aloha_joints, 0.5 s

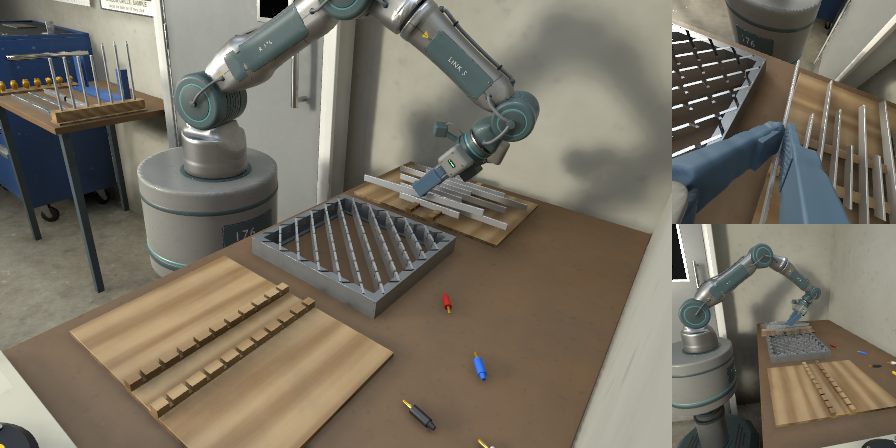R joints -21 47 78 8 94 10, 486 216 890, -63 -9 -77, -15 99 0, 2. Torso joints 96. Base. Camera 954 -575 1273, -59 66 -47, 72 69 6
[-0.371, 0.826, 1.359, 0.144, 1.633, 0.180, 0.02, 0.096, 0.000, 0.000, 0.000]

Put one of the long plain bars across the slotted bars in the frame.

[-0.325, 0.705, 1.543, -0.100, 1.582, -0.151, 0.00, 0.096, 0.000, 0.000, 0.000]
